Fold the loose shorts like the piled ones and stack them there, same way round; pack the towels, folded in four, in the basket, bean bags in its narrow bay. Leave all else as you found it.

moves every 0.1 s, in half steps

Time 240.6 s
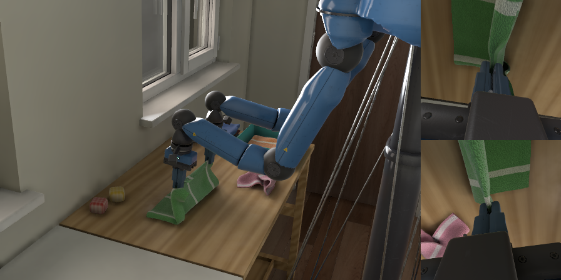C523 R511692657495600503411494545004e594645653 L485691605494600502591506459006e560649569

R472516516498500498500 L471516514500498498500
R471522514498500498500 L473522513
R473526513500500498500 L475526511500500498500
R477526513500500498500 L477526511500498498500
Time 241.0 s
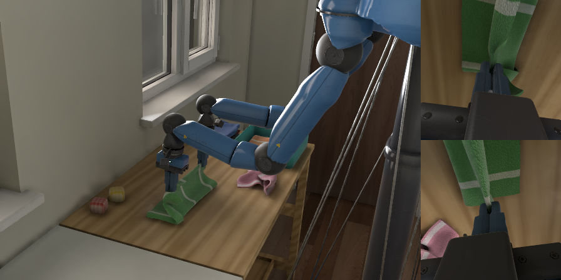C523 R505698660497600501411497545004e587641655 L480697608496600502591504460006e554646572

R481524510 L481524508498498498500
R483524508 L483524508
R483526508500500500500 L483524508
R485526508500500498500 L485526508500498500500
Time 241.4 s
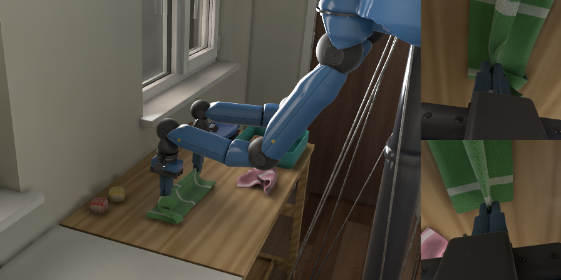C523 R501703662498600501411498545004e582638656 L476702609497600501592503460006e550644574

R489526507 L489526505
R493522505 L490522503
R494514503 L494516501500500500500
R498506500 L498508500
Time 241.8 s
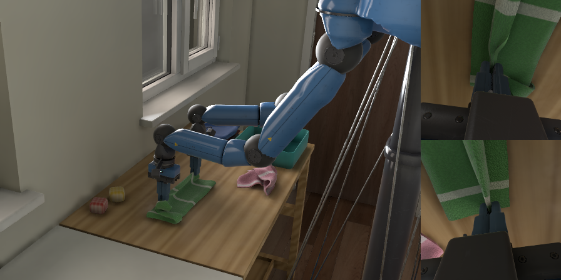C523 R499708663498600501411498545004e578635657 L474707610498600501592502461006e547642575

R500502500
hold
hold
R502510500498500496500 L498506500498500498500
R504518498497500494500 L496514501497500494500
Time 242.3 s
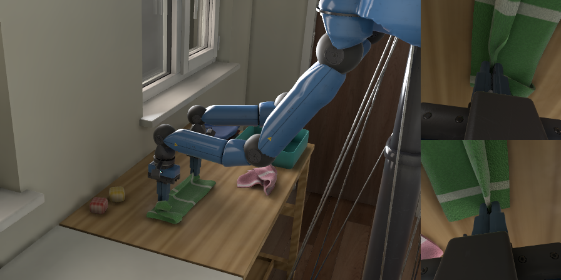C523 R499709663500600500411499545004e577634657 L474708610498600500592502461006e546642575

R502520500498500496500 L496518501497500490500
R500518500498500496500 L498518498494498487500
R500514500498500496500 L500514500492498487500
R500510500499500496514 L502510500495500491512
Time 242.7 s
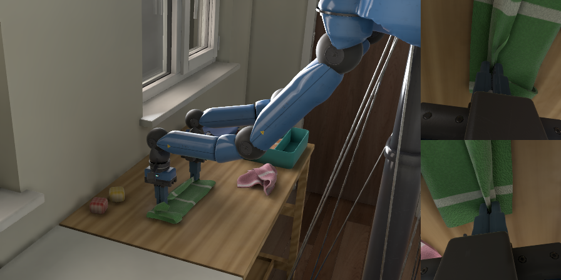C523 R499713663502600498411503545004e574631657 L473712611507600497592492461006e539637579

R502508500 L502506500
R502504500500500498534 L500502498500500498532
R502502500
hold
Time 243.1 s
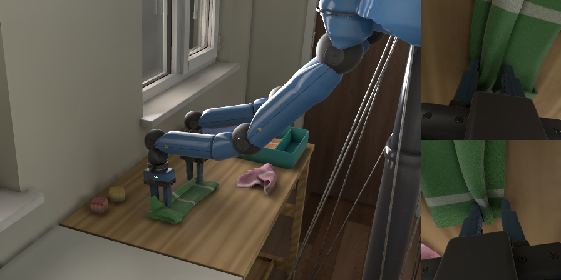C523 R499714663504600498411504545037e572630658 L473712610510599496592490461038e538636579

R500500500 L500500502
R500500500500500500520 L500500502500500500520
hold
R498498502500500500518 L498498500500500500518
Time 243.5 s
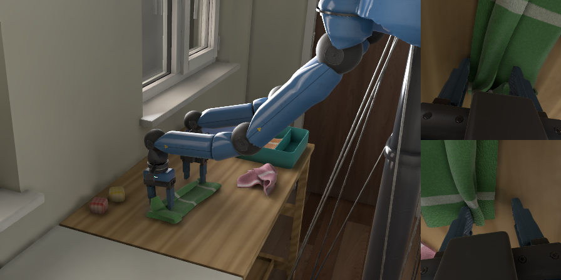C523 R499714663504600498411504545058e572629658 L473713611510599496592489461058e537635579

hold
R498500500 L498500500
hold
hold
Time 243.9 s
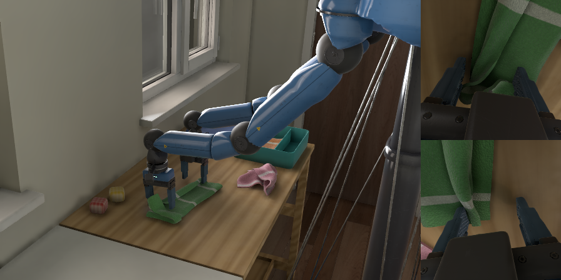C523 R498714663504600498411504545070e571629658 L473713611510599496592489461070e537635580

hold
hold
hold
hold
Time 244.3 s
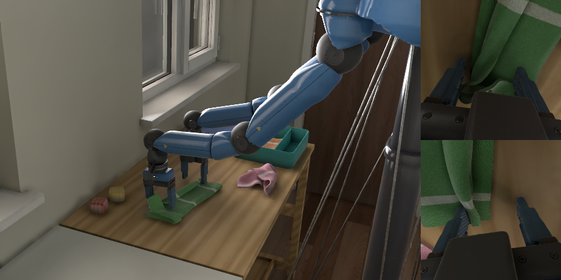C523 R498714663504600498411504545070e571629658 L473713611510599496592489461070e537635580

hold
hold
hold
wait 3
R500486500500502502500
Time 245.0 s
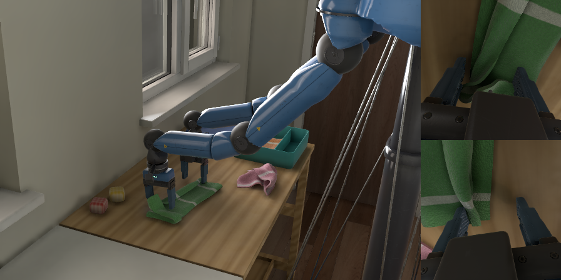C523 R498713663504600498411504545070e571629658 L473713611510599496592489461070e537635580

R500472500501506504497
R502464500502510504500
R502464498502516504496
R503474494502524504500
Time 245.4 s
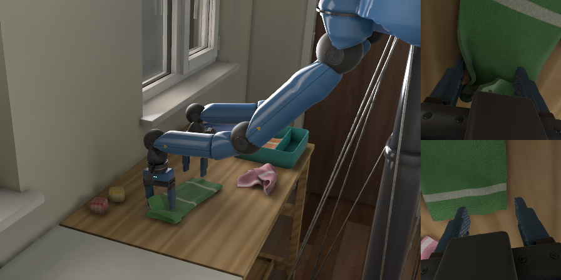C523 R498706663500600500416501554066e576633657 L473713611510599496592489461070e537635580

R505482491500530502500
R506488487500534502500
R506490485500534502500
R510492483500534500500
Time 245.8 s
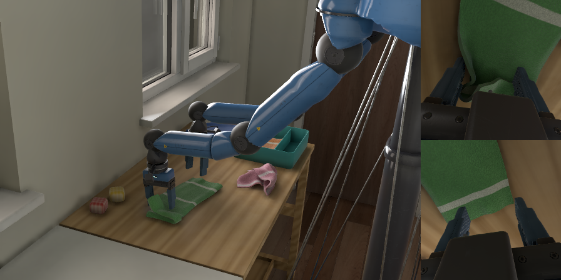C523 R500703660499600500433499574066e580636656 L473713611510599496592489461070e537635580

R508492481500534502496
R508494481500532502500
R508496481500532502495
R508498483500534502500
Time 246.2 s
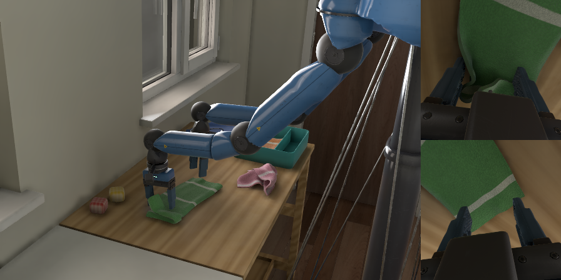C523 R502702656497600501454498589061e582638654 L473713611510599496592489461070e537635580

R508500483500534500500
R508500483500534500500
R506500483500532500500
R508502481498532498500
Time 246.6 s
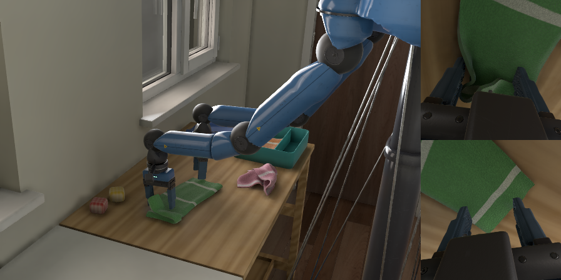C523 R503702652498600501478498597061e584639652 L473713611510599496592489461070e537635580

R508502481498534498497
R508504481500534500500
R508504481500534500500
R506504483498534500500
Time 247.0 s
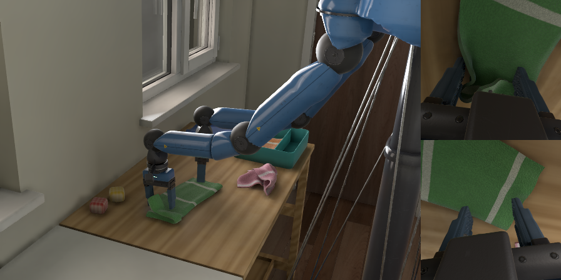C523 R505703648499600501501499600058e585640651 L473713611510599496592489461070e537635580

R506506485498532500500
R506508485498532500500
R504508485500534500500
R502508488500534498500
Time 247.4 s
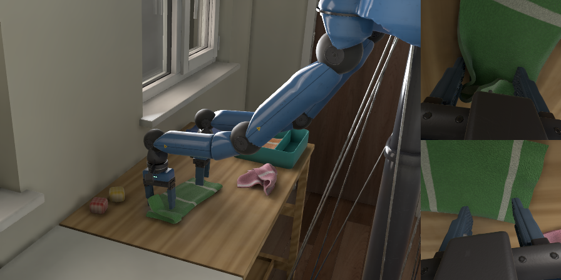C523 R506705645499600501530500596058e586641650 L473713611510599496592489461070e537635580

R503510490498532498497
R503518494498532498500
R503526496500532498500
R503524496500526498500
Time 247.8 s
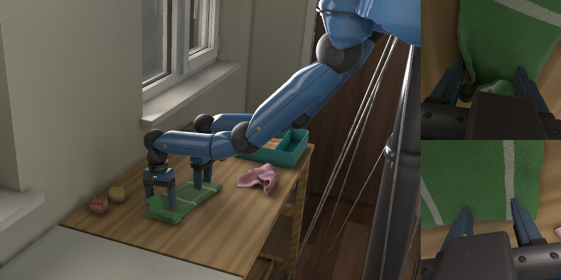C523 R506709644501600500550500587055e585640649 L473713611510599496592489461070e537635580

R501516496500520500500
R500508498
hold
hold
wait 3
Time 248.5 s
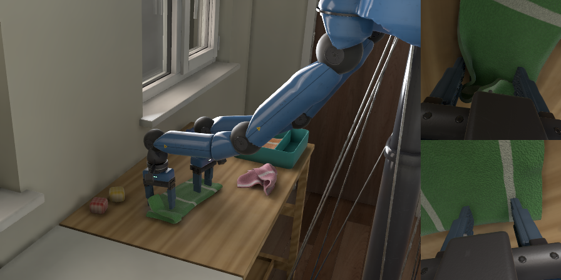C523 R506711643501600500557500582055e585640649 L473713611510599496592489461070e537635580

hold
R502508500
R502516500
R500516500
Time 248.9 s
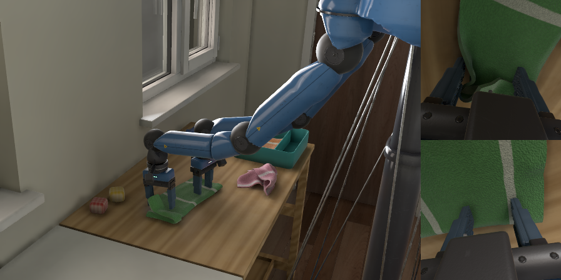C523 R507713643501600500557500582055e585640649 L473713611510599496592489461070e537635580

R498512500
R500508500
R500506500
R500506500
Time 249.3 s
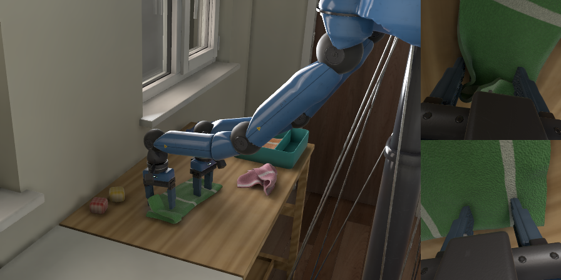C523 R506715643501600500557500582055e584639649 L473713611510599496592489461070e537635580

R500506500
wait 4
R500504500
R500502500
hold
hold
L502502500503500508507
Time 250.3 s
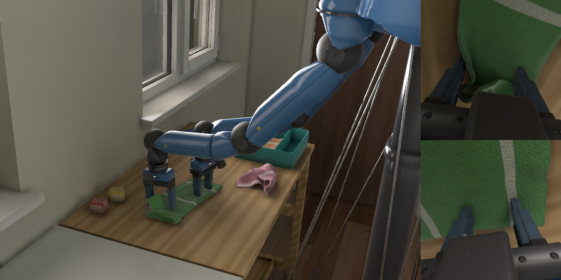C523 R506715643501600500557500582055e584639649 L473713611510599496592489461070e537635580

L506504497506500513511
L503506490506502515500
L495504480506502515500
L491502475505500509500
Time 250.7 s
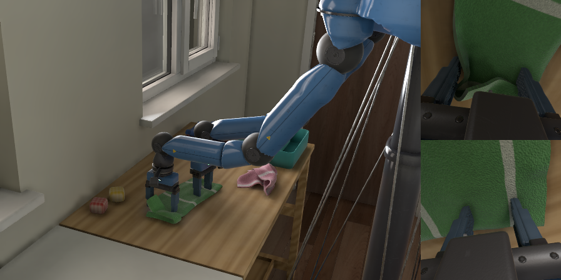C523 R506715643500600500557500582055e584639649 L473714608498600501592502460081e545641575

L489498473
L487494473500500502500
L487492473
L487492473
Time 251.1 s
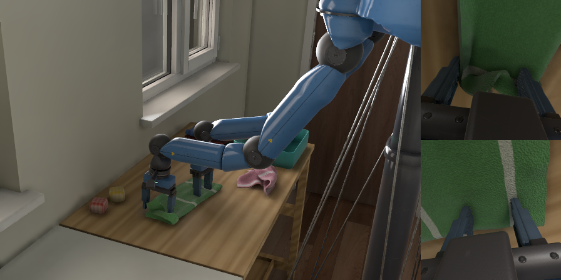C523 R506715643501600500557500582055e584639649 L470712602496600501592504460081e546642572

L486496471
L486498471
L486498471
L487496473
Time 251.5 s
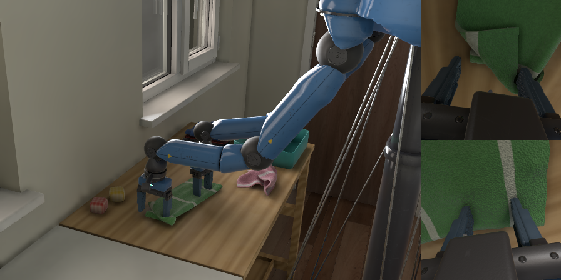C523 R506715643501600500557500582055e584639649 L467712596497600501592504460081e544642570

L486496471
L486494471
L486490471
L487486475
